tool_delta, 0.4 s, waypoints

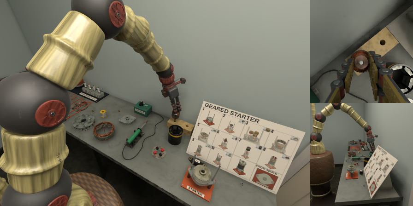R 138 551 697, 31 94 14, 40 0 -92, 27. Base. Camera 710, 1 60 80, 100 -2 0

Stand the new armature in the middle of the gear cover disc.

R509563435512497516489 B500500500
